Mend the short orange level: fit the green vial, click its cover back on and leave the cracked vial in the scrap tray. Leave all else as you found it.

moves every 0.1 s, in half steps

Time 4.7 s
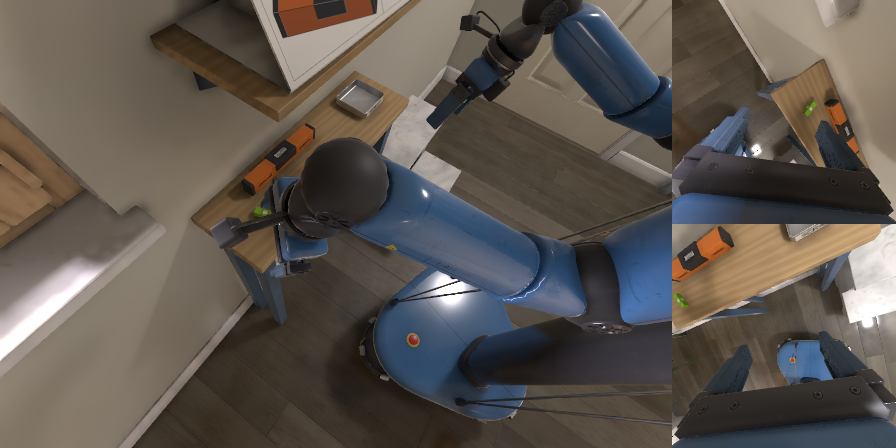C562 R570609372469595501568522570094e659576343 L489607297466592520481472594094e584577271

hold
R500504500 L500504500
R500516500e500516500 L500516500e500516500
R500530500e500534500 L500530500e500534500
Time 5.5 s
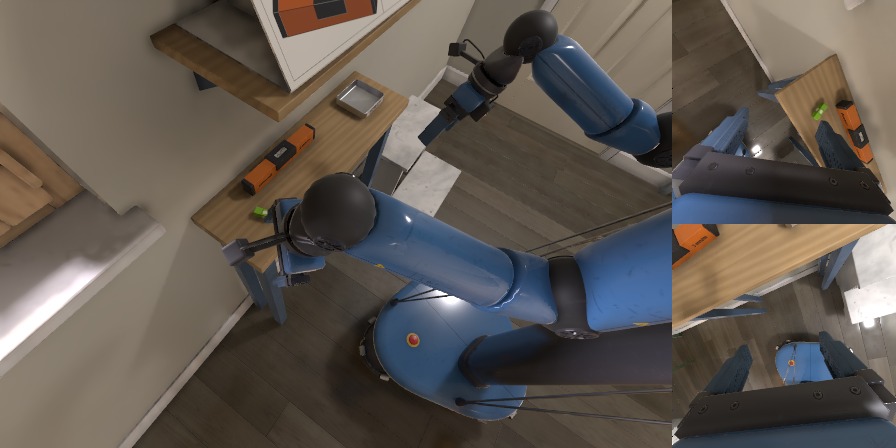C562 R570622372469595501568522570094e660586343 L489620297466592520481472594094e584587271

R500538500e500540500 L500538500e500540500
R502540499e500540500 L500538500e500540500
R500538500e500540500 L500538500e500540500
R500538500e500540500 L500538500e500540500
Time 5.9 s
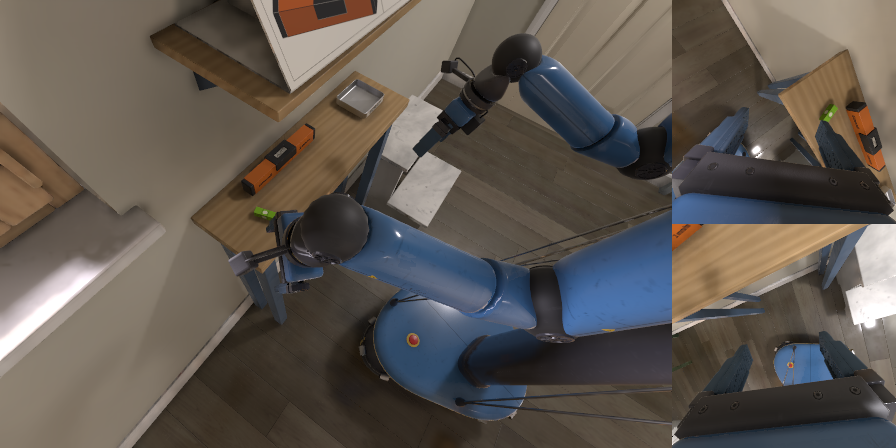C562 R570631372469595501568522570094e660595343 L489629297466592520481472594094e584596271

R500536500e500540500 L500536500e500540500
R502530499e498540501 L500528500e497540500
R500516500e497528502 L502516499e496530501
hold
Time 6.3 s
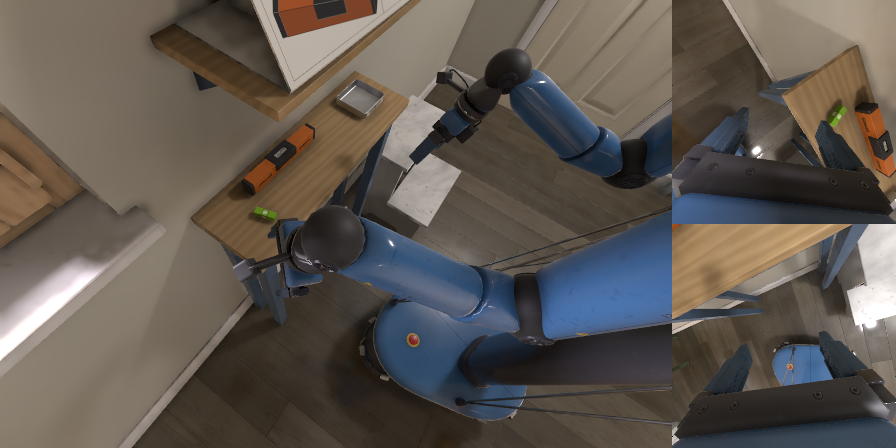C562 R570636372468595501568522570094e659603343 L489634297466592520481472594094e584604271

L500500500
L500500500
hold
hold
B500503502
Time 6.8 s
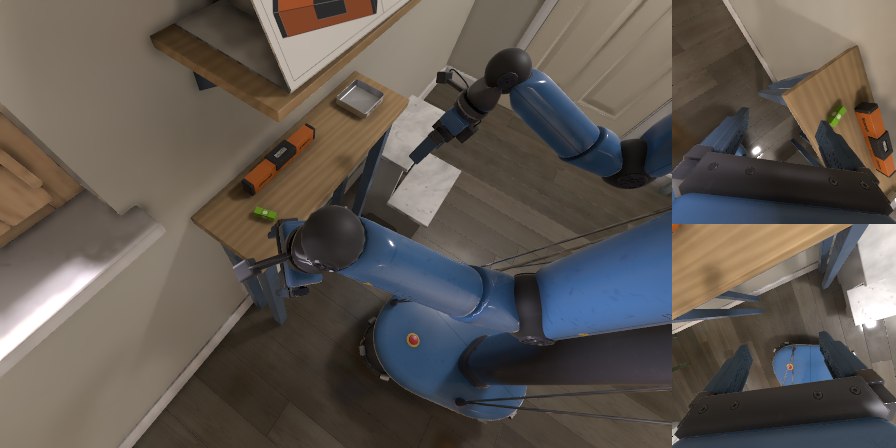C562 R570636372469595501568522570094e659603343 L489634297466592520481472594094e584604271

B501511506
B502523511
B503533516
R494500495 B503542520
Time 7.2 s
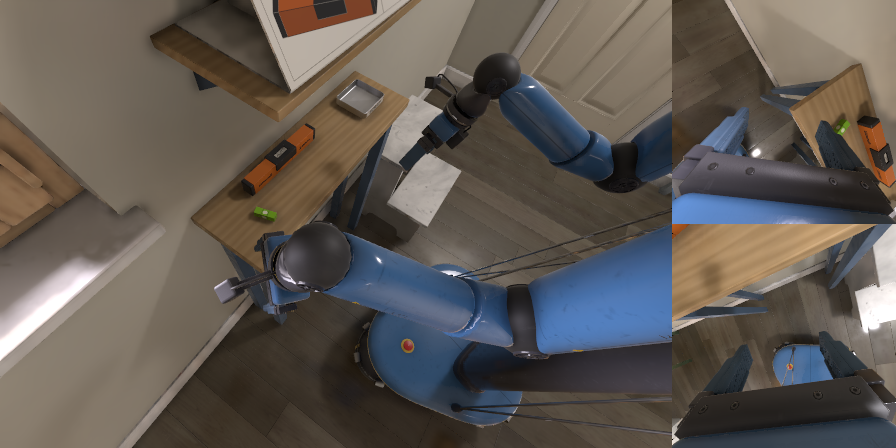C562 R561636365468595499565523572094e650603338 L482634288465592519478473594094e577604265

B503548523
B503552526
B503553527
B503553526
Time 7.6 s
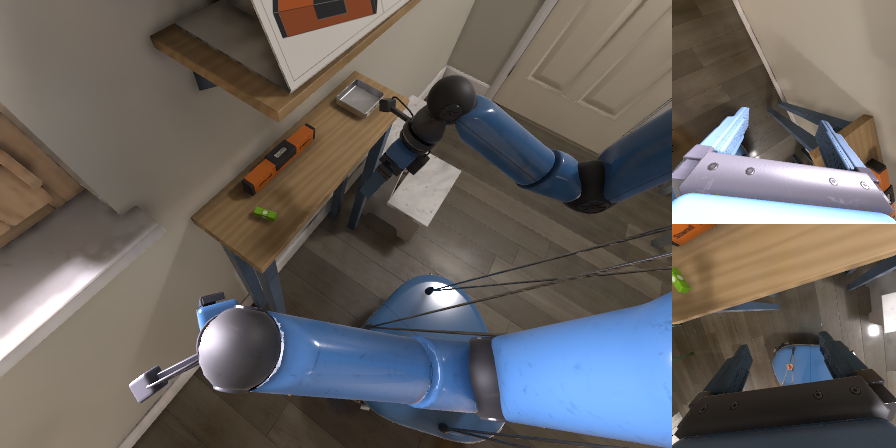C562 R536636345469595497560522577094e628603326 L463634262464592516470472591094e561604246

B503549524
B503543521
B502535518
B502526513
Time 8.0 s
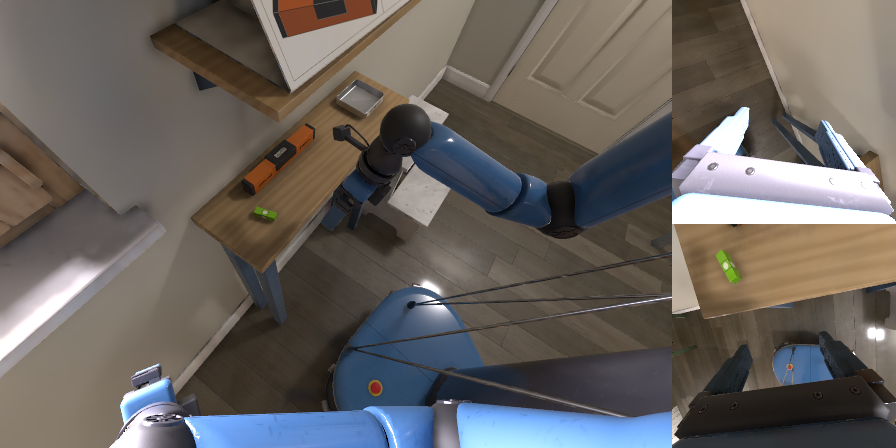C562 R518636328469595495555522581094e610603313 L450635241463592514465472589094e548604230

B501515507
hold
hold
hold
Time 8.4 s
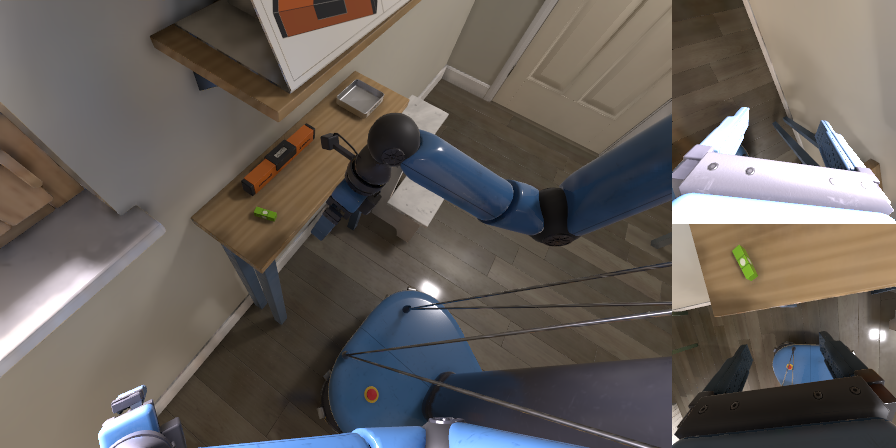C562 R513636323469595495553522582094e607603311 L447634234463592513463472589094e546604227

hold
hold
hold
hold
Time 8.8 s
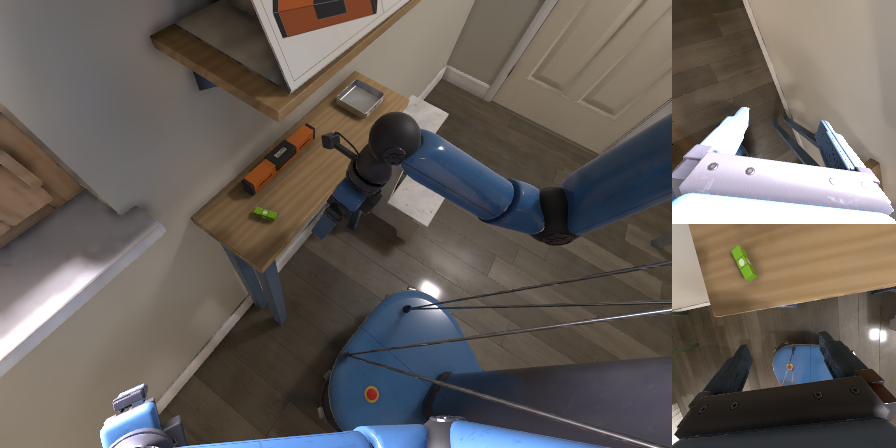C562 R513636323469595495553522582094e607603311 L448634234463592513463472589094e546604227

hold
hold
hold
R500500500496514500460 L500500500500500500472
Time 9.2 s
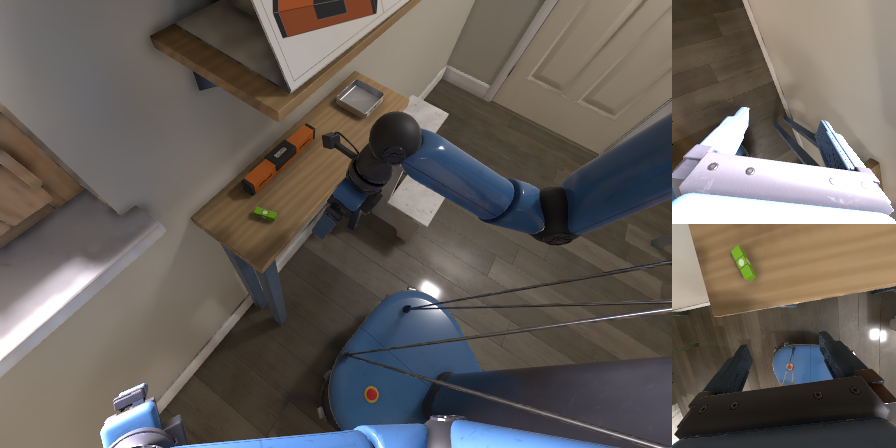C562 R513636323469595495553522582094e607603311 L448634235463592513463472589094e546604227

R497500499490534498460
R498500501480558496460
R496502502473578495500 L502498504502498499500
R496504502471588496500 L509498531512488497500
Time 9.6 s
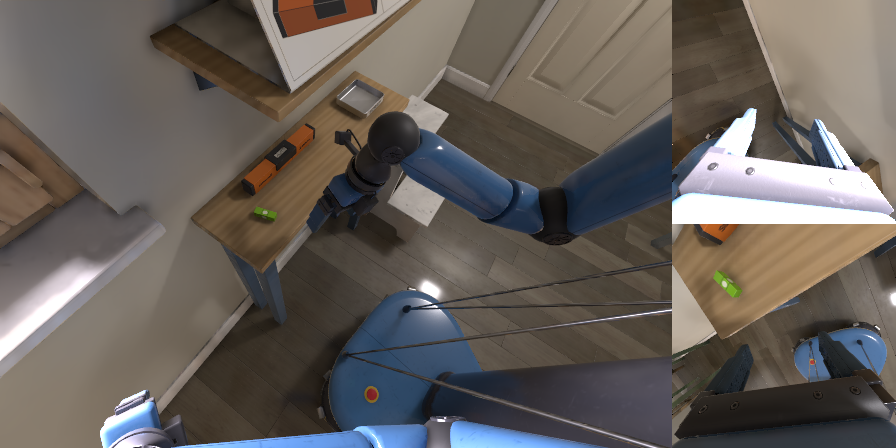C562 R513636323469595494582530549084e606603311 L448634235463592514463472588069e546604227

R495504503471590496460 L515496564523474493500
R493504503471590496460 L522494587537452484500
R491504504470590497460 L527494600546430475500
R489506505470590497460 L529494606548422470500
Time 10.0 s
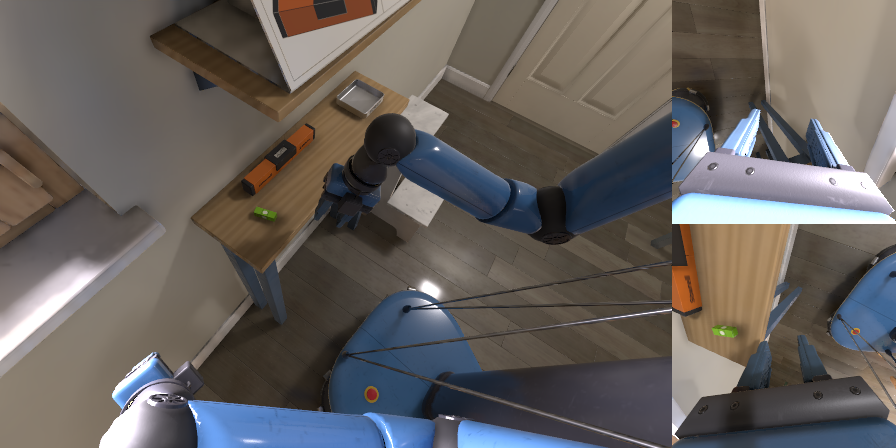C562 R511637324468595495593530479031e605603311 L452633252466591524432459560066e547604227

R487506506469588495469 L530494608548422466500
R486508507469588495500 L530496608548422461500
R485508510470590497500 L531496609546422458500
R484504517470588499500 L530496608542422453500
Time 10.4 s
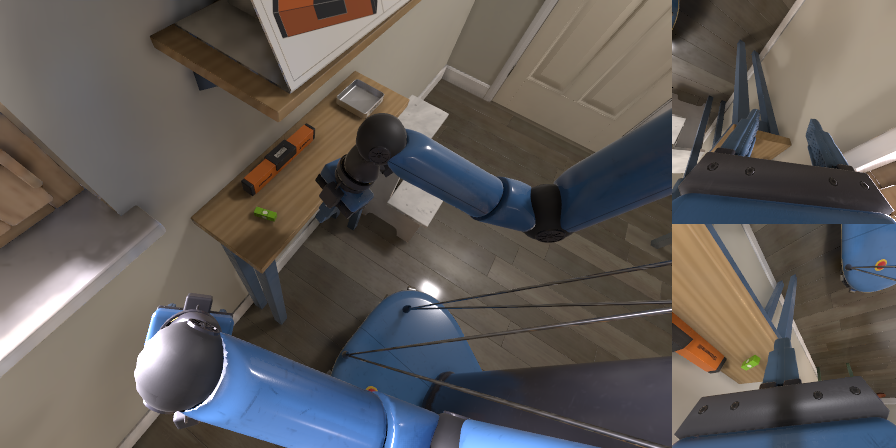C562 R509639325468594494564517425000e603603312 L458632273472589536405469504066e546604228

R484500526469588500500 L530496608539422448500
R483498533466586503500 L530496608536424445500
R482494540465586506500 L530498608532426442500
R483490544462584505500 L532498607528426438500
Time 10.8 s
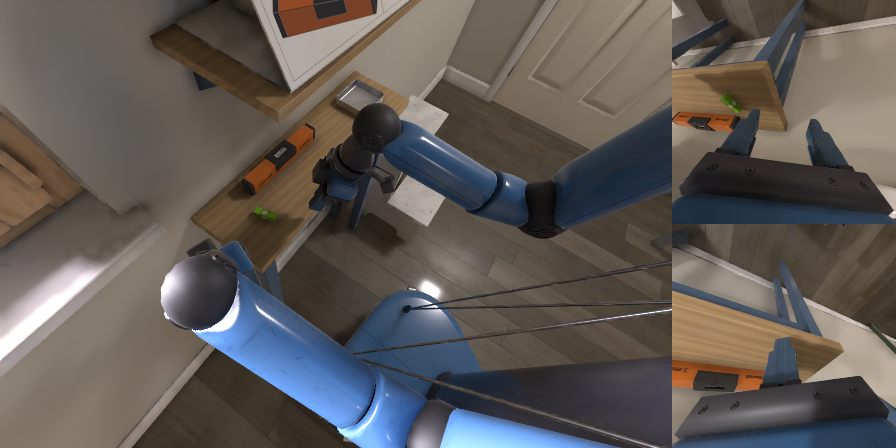C562 R505639332463593494503495400000e601602314 L464632297482586547417513445066e540604232

R487488546462584505500 L533498609526426434500
R490482552461582506500 L533498609522426431500
R493480554456580506500 L531498605517428430500
R495482558453580503500 L531500605512428428500
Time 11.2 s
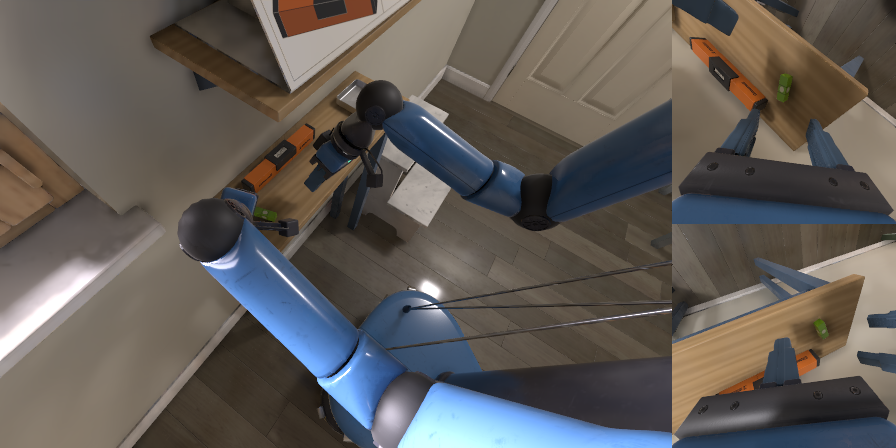C562 R502635344454588492440462430000e600602317 L472632324497582557485556418066e533602240

R495484563448580499500 L532500607508430425500
R496486569445578496500 L532500607504430422500
R496490571443576492500 L533500604499432420500
R497494572439576485500 L529502597492434419500
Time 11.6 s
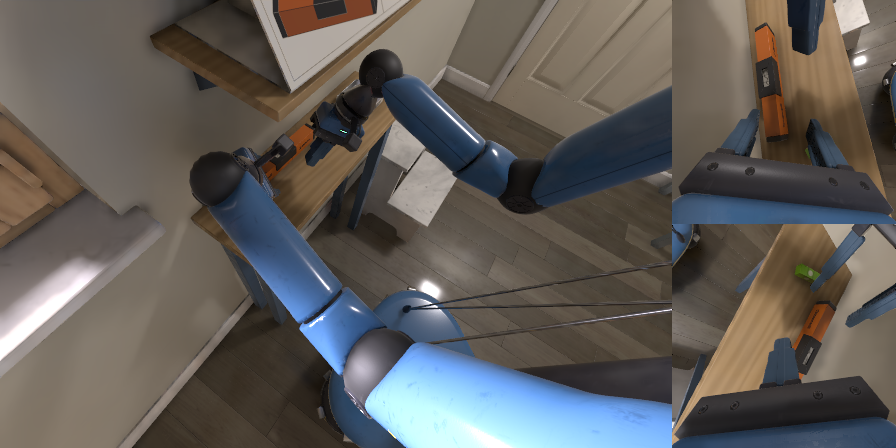C562 R501632359450585484414449496000e595599324 L479632347513578562559544432066e525597252

R497496577437576480500 L527500587489436423500
R497500577437574475500 L522500574491452440500
R499502572439570470500 L517500558493470459500
R501502562451554473500 L512498539498486477500
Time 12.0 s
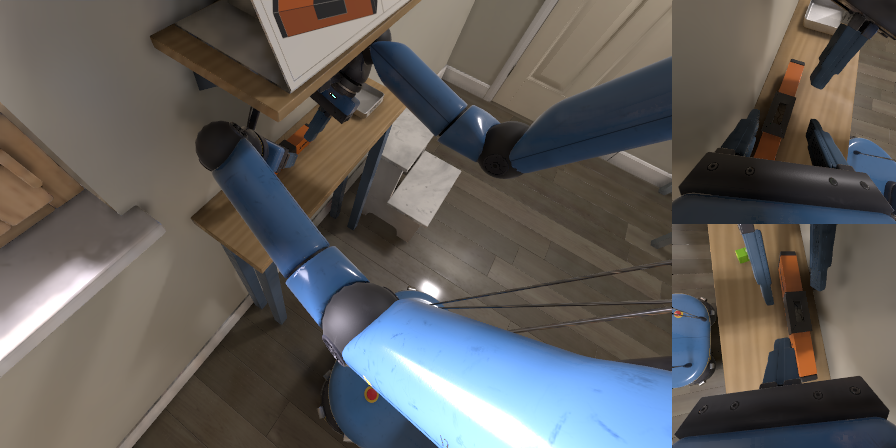C562 R500632375454583470424480562000e586592339 L484633364526573563591504458066e519591264

R500502551465536479500 L509498522500496491500
R501502533481516489500 L503498510501500497500
R500500518492504497500
R502500508497500499500
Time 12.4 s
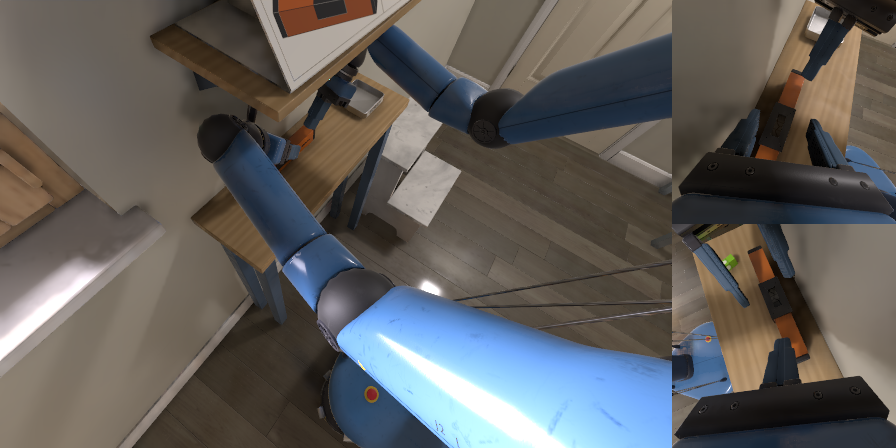C562 R500633383456582463434499575000e581586348 L485633367528572563592500460066e517589266

hold
hold
hold
hold
L501518511
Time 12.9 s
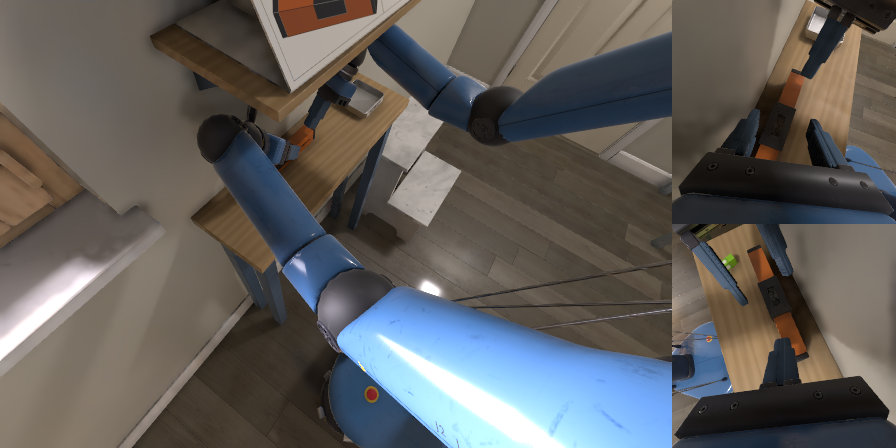C562 R500633384457582462434500575000e581586348 L485633367528572564591500460066e518589266

L502536519
L501536515
L501530506
L500516500
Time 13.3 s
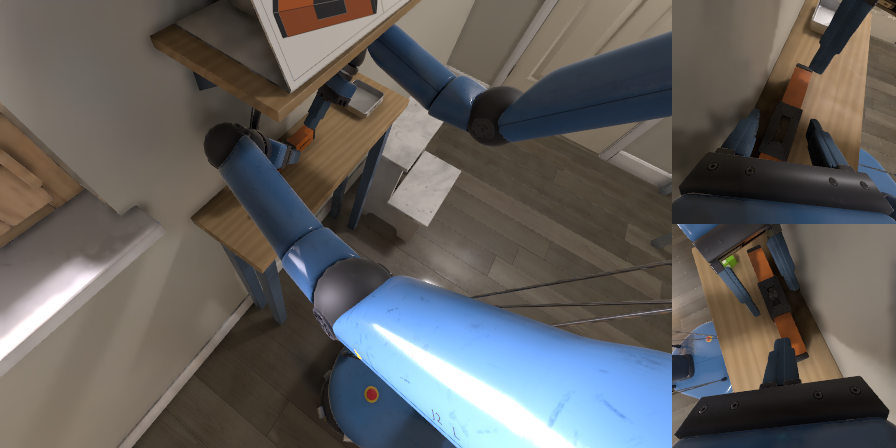C562 R500633384457582462434500575000e581586348 L485640370528572563591500460066e516587269

hold
hold
L502500499500500500460
L500500500500500500460
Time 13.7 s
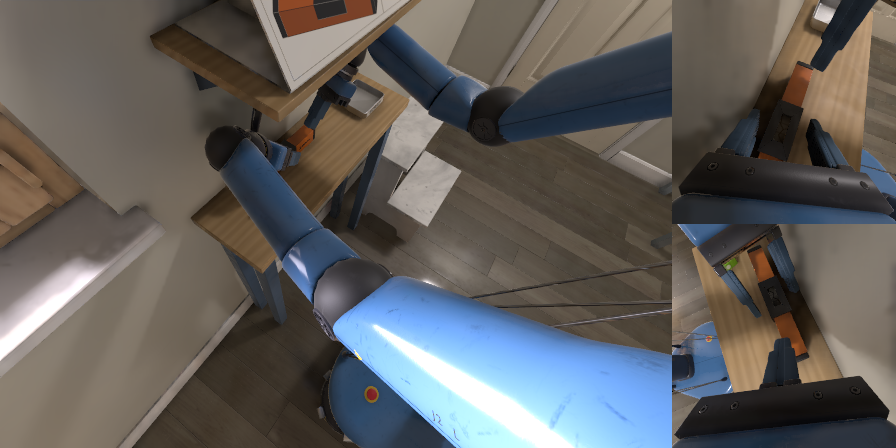C562 R500633384457582462434500575000e581586348 L485641370528572564591500460066e516587269

L500500500500500500460
hold
L500500500500500500460
L502500499500500500460
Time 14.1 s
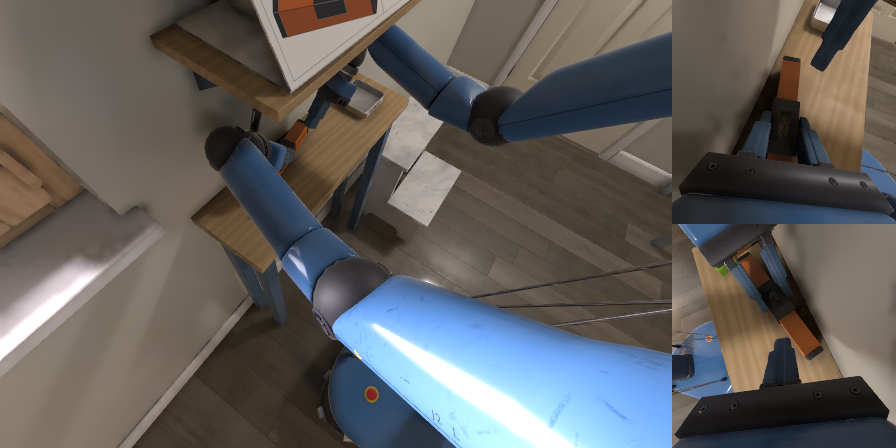C562 R500633384457582462434500575000e581586348 L485641370528572564591500460037e516587269

L500498500501500502490
L500498500500500500490
L500498500500500500490
hold
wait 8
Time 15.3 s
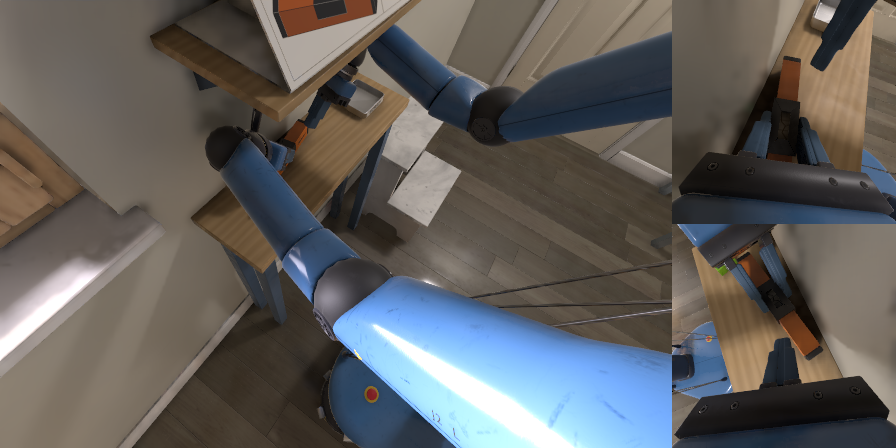C562 R500633384457582462434500575000e581586348 L485641370528572564591500460036e516587269

R499500498 L504494500500504500500
R498502496 L509492500500508500500
R495504494 L516492501500514500500
R494506492 L521494501500518500500
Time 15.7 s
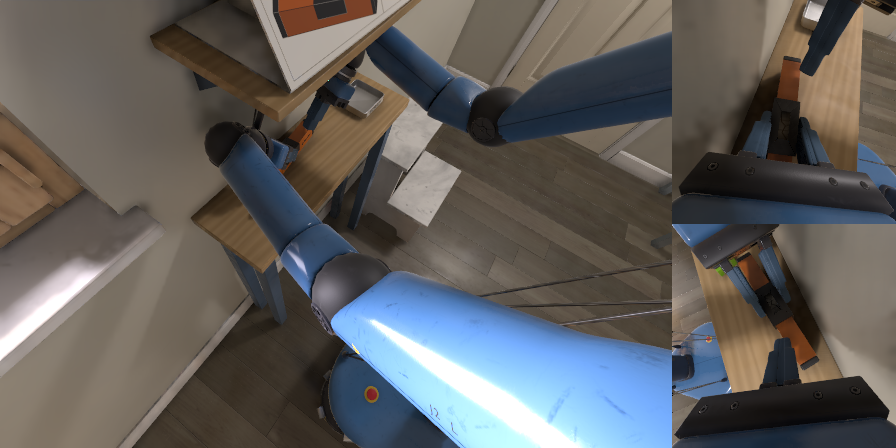C562 R499634383457582462434500575000e580586348 L488640370533572561588500452036e516586270

R493508490 L521494501500518500500
R494510487 L518496500502516499500
R493510486 L512500501502512499500
R492510488 L506504499500506500500
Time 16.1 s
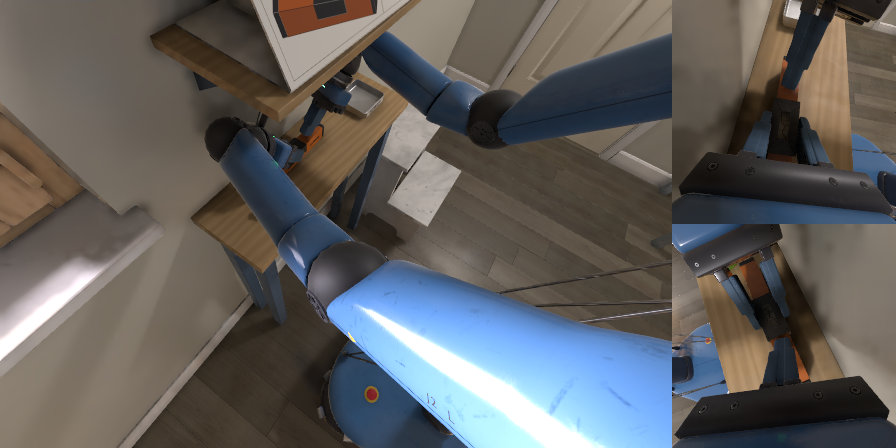C562 R497636381457582462434500575000e580586347 L491641370540572557582500443036e514584273

R495512494 L502500499500502500500
R498512496
R502510499
hold
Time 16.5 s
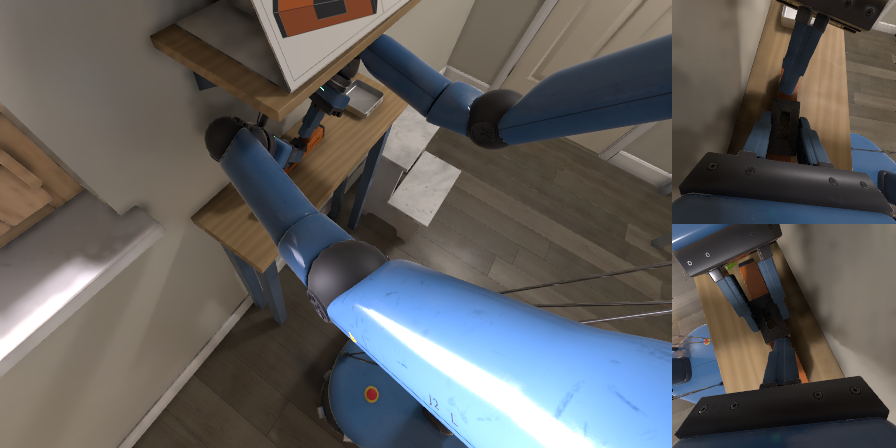C562 R497637380456582462434499575000e579586347 L491640370540572557582500443036e514583273

hold
R502514499 L500500500
R502520499 L500498500
R502522499501500497500 L500492500
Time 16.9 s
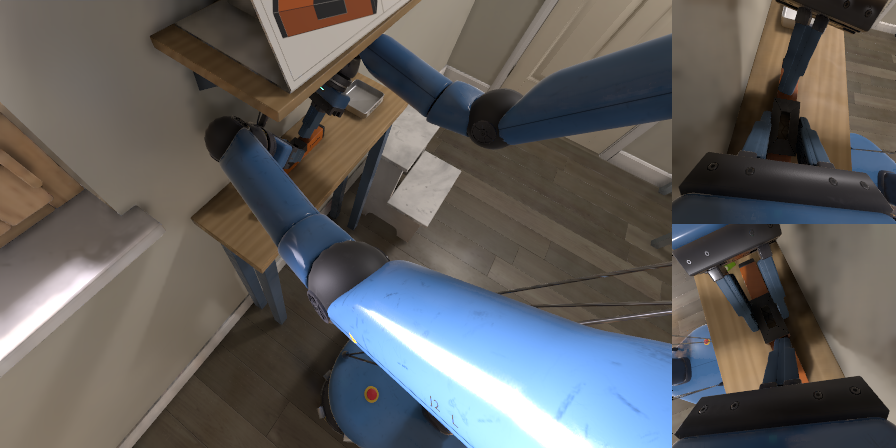C562 R497637380456581462434499575000e579586347 L491639370539572557582500443036e514583273

L501486502
L501476502
R502520499 L499470498
R502512499 L493478477
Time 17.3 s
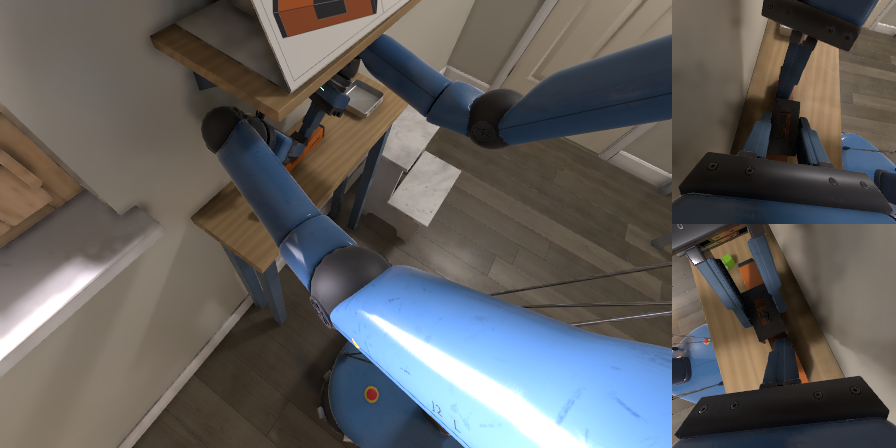C562 R497637380456582462434499575000e579586347 L491634370539572557582500443036e515585272

R500502496501500497533 L484490452
R494488487503492496500 L479496430
R488474475503486496500 L476498414
R482476467505480496500 L476498405
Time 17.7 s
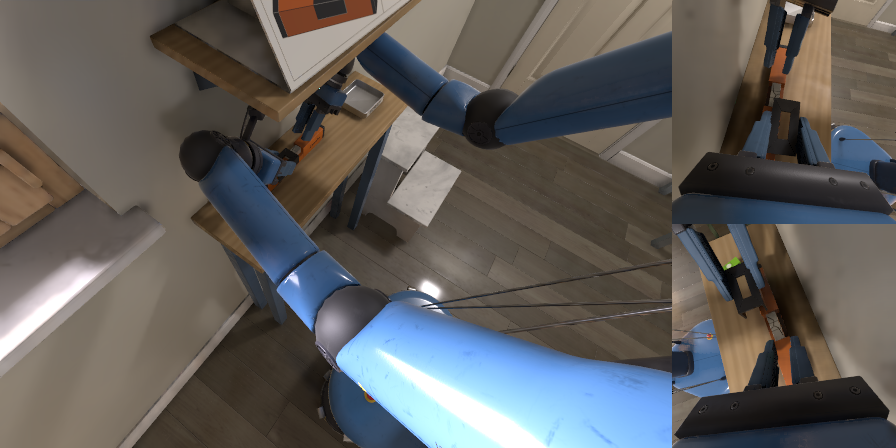C562 R495635378460583461430500572020e578585346 L487633355539572557582500443036e517591262

R478492459506476495500 L476500405
R479500466506478495500 L474502406
R483502475505482496500 L475502408
R489502486503488496500 L475502408
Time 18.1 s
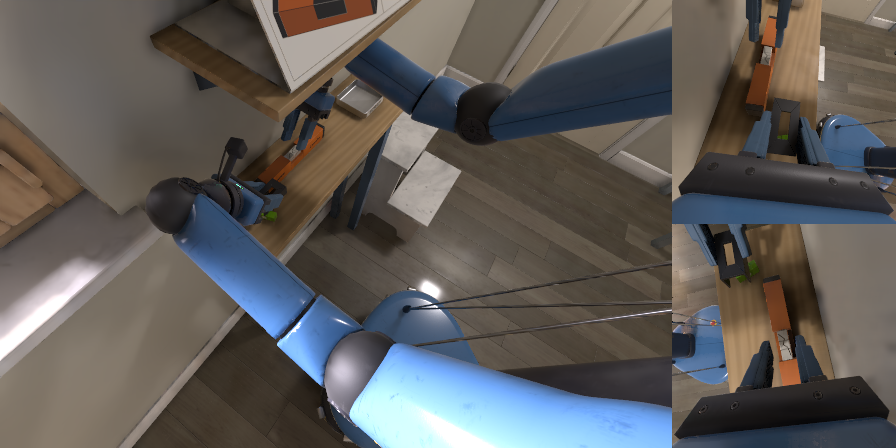C562 R491634370470586459419500558033e572582345 L481633332539572557582500443036e520597250

R494500492502494499500 L476502409
R497498495 L479500415
L481500425
L484502439
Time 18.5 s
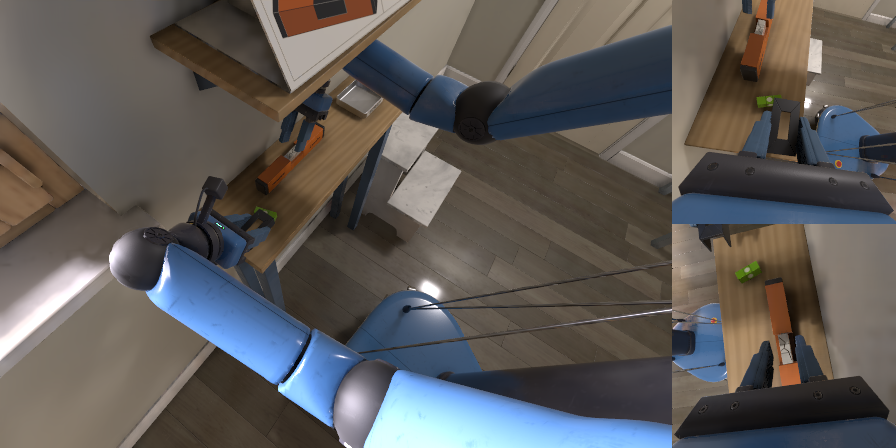C562 R490634369471587459418500557033e571582345 L476633314539572557582500443036e522599242

L486502453
L491502469
L496500482
L498498492
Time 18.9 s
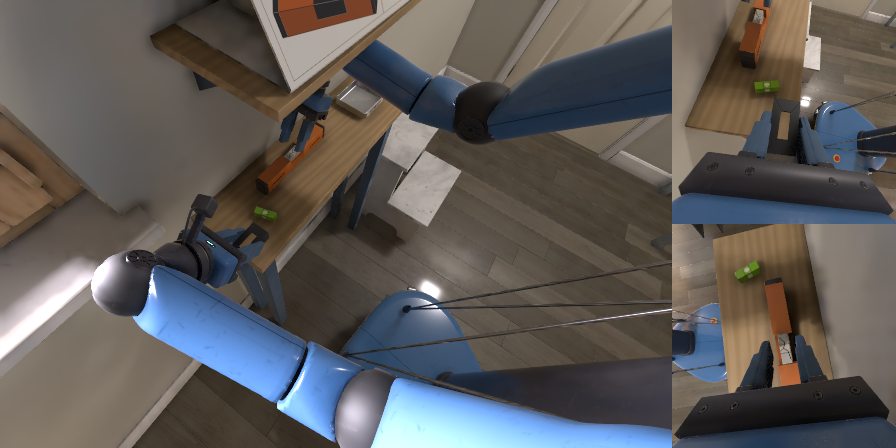C562 R490634369471587459418500557033e571582345 L475633308540572557582500443036e523600239

hold
L500500500
hold
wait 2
R501514497500498500500
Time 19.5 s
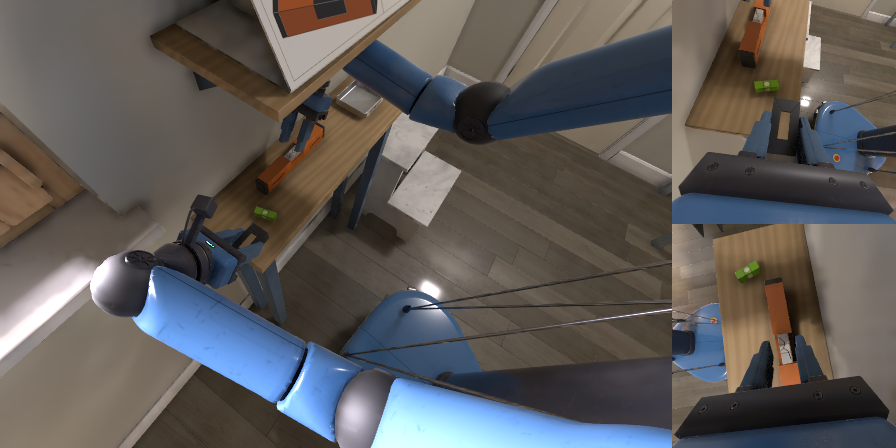C562 R490634369471587459418500557033e571582345 L475633307540572557582500443036e523600239

R500530496500496500500
R500530496
R499520498500498500500
R502510499
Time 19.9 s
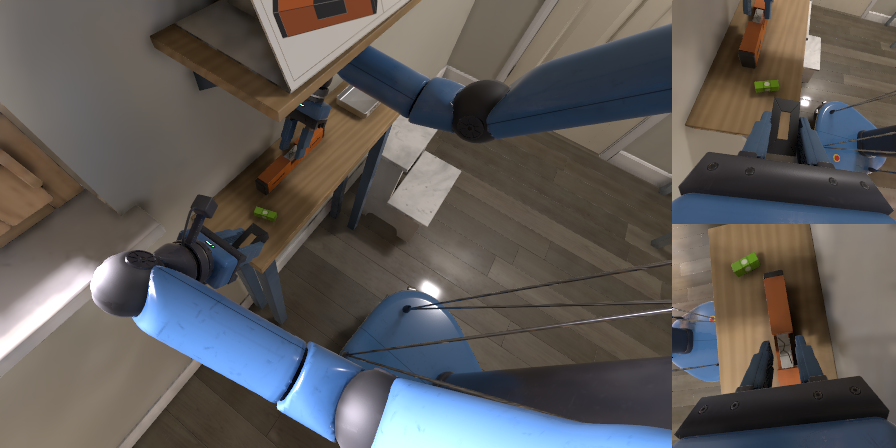C562 R490640368472587458417500555033e570581345 L475633308540572557582500443036e523600239

hold
hold
R500498500500500500467
R500500500
hold
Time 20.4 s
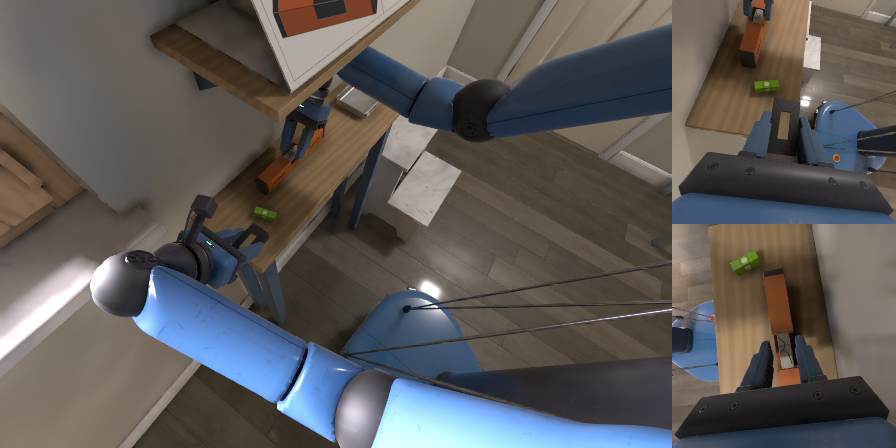C562 R490640368472586458417500555033e570581345 L475633307540572557582500443036e523600239

hold
R500500500
hold
hold
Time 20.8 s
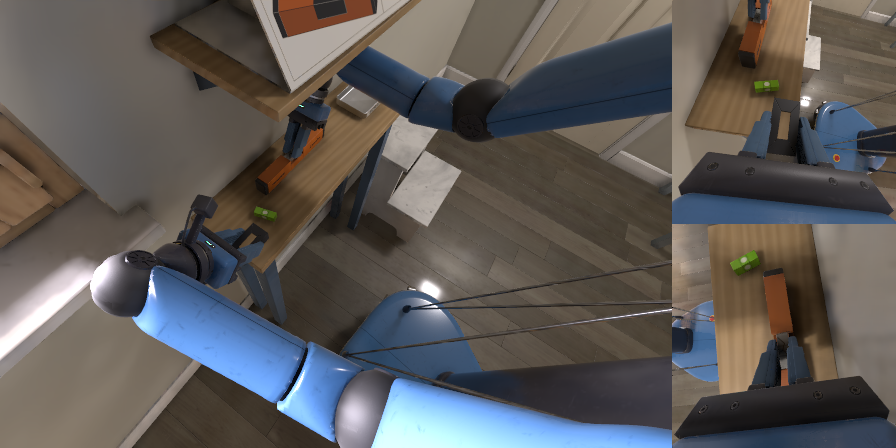C562 R490640368472586458417500555015e570581345 L475633307540572557582500443036e523600239

hold
R500476500
R504454505
R520462528503504505500
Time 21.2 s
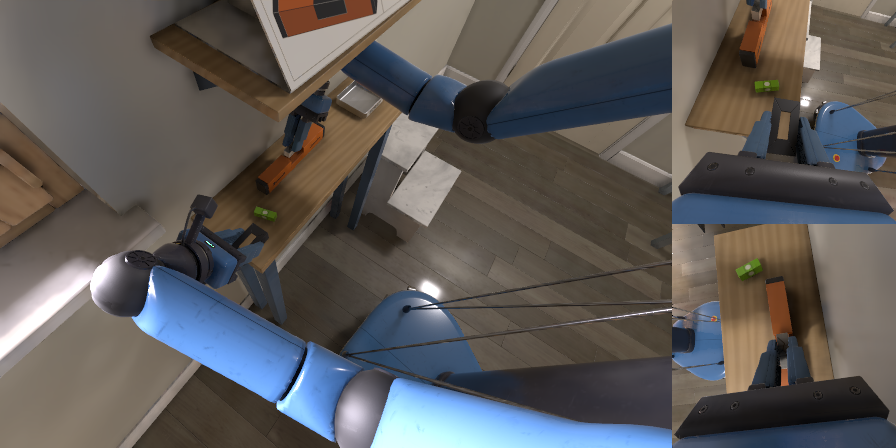C562 R491634370471587459417499556015e570581345 L475633307540572557582500443036e523600239

R540482554505510511500
R551494573507512514500
R558502583510514515500
R562506587508514512500
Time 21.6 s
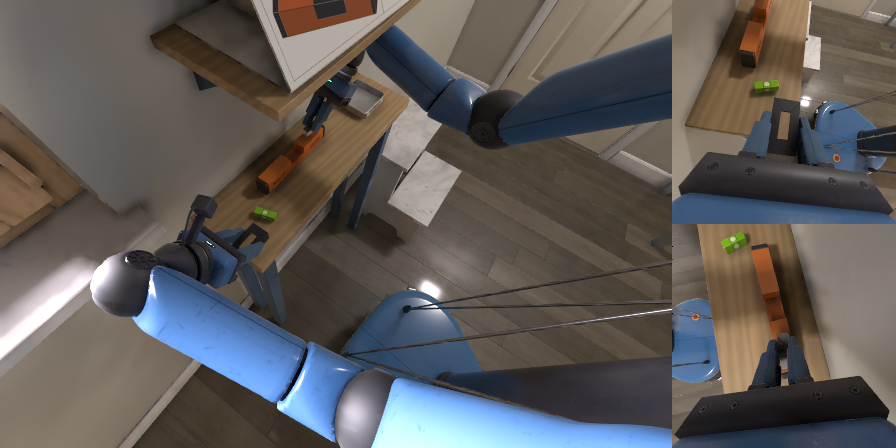C562 R502634386459585467424487563015e580586347 L475633308540572557582500443036e523600239

R562504586504514509500
R563504583502514504500
R564506582499516498500
R565506584495516494500
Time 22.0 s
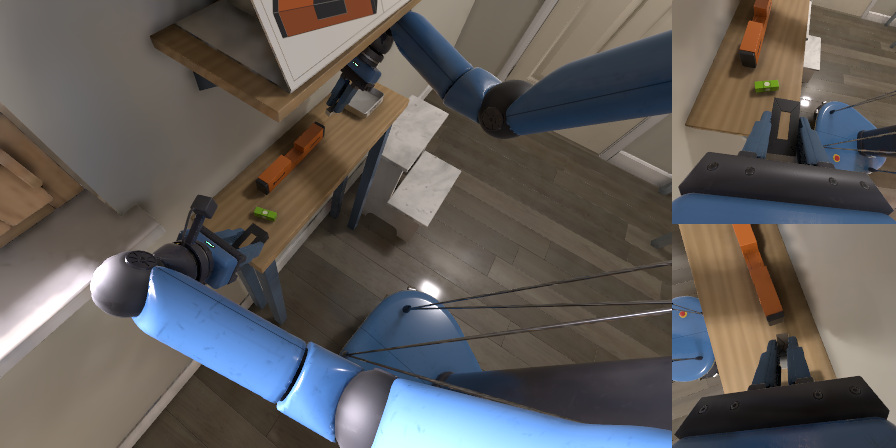C562 R516635405454584472431486571015e587586353 L475633307540572557582500443036e523600239

R564504582494514492500
R562504577493512490500
R556504570492512488500
R546502558493510490500
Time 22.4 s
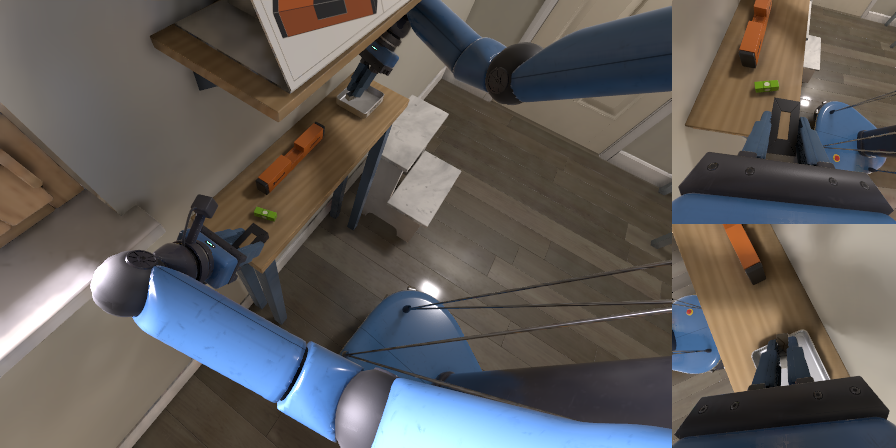C562 R529636422457586471438496578014e589577366 L475633308540572557582500443036e523600239

R537502544496508491500
R526502530497506493500
R515500517
R508498507499502498500
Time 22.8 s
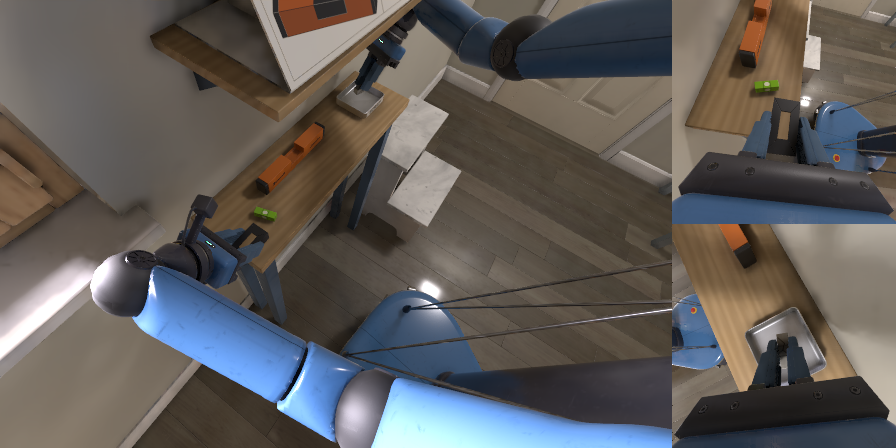C562 R534636427460587470440500580015e590570373 L475633308540572557582500443036e523600239

hold
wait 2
R500500500
hold
R500510500
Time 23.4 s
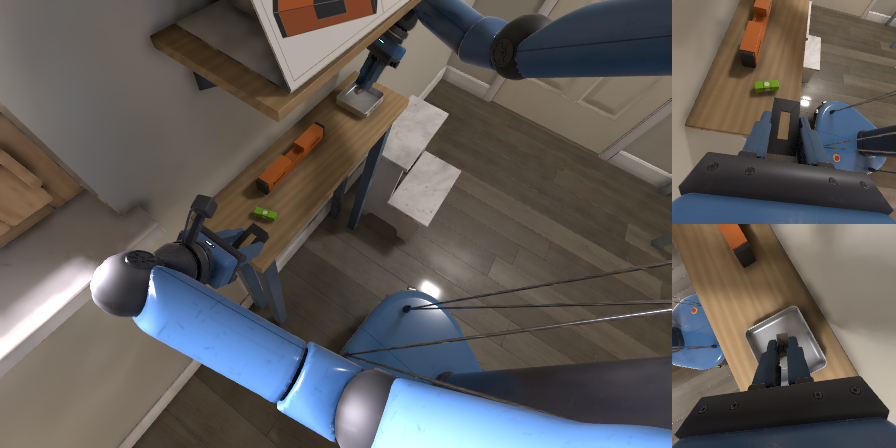C562 R534636428460587470441500581014e590570373 L475633308540572557582500443036e523600239

R498528501
R498536501
R498530501501498502500
R500518500501498502517
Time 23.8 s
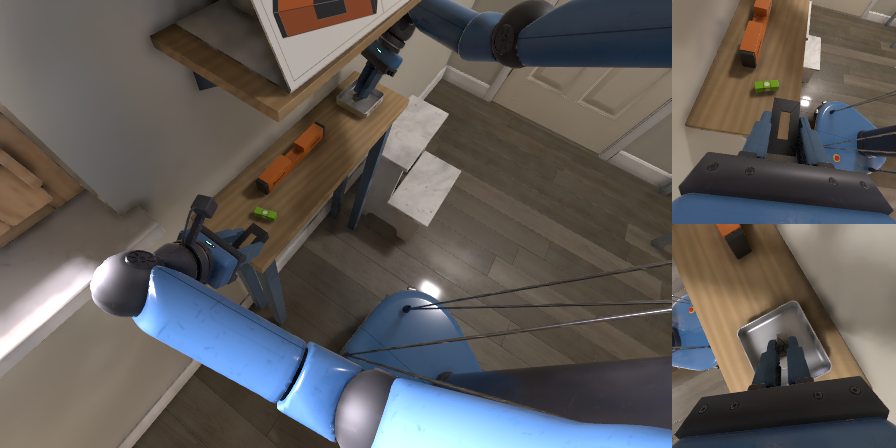C562 R534643428459586470440500580014e588566376 L475633308540572557582500443036e523600239

R501506502
hold
hold
hold
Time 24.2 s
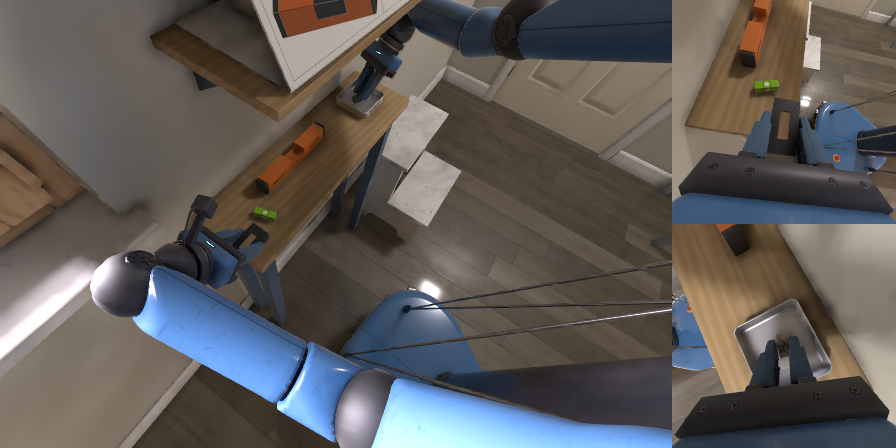C562 R534644428459586470440500580018e588564377 L475633307540572557582500443036e523600239

hold
hold
hold
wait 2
R500472500
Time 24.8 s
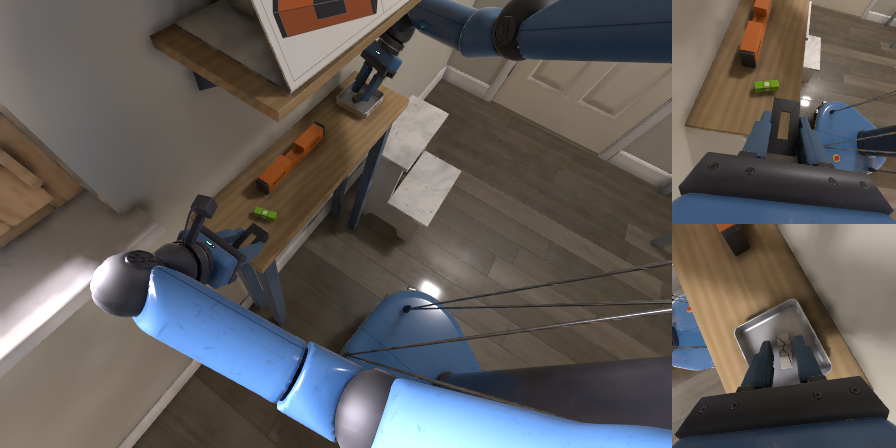C562 R534643428459586470440500580031e588564377 L475633308540572557582500443036e523600239

R497448495500502500513
R483456470500506500500
R467476441500510500500
R455490422500512500500
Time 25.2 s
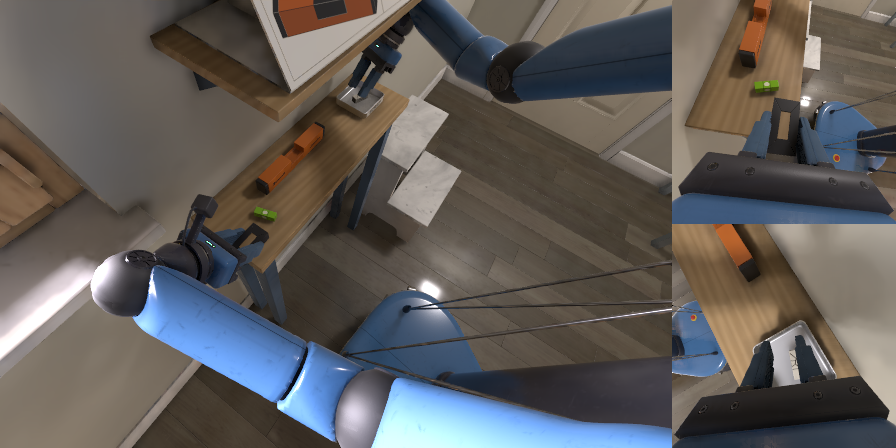C562 R530636422458587472444499583032e590577366 L475633308540572557582500443036e523600239

R449496414500514500500
R446500411498516501500
R448502412498516501500
R448502412500514500500
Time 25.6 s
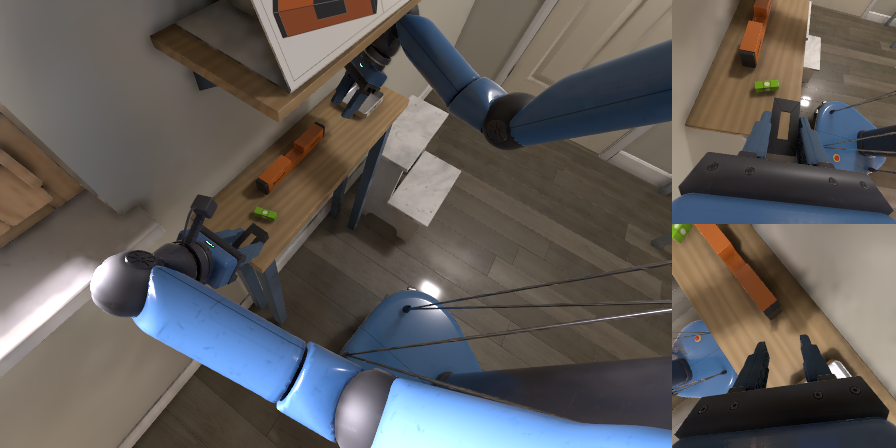C562 R519635402456587477454500589044e590589350 L475633307540572557582500443036e523600239

R448502412500514500500
R448500412498516501500
R449500414498516501500
R449500414501514502500
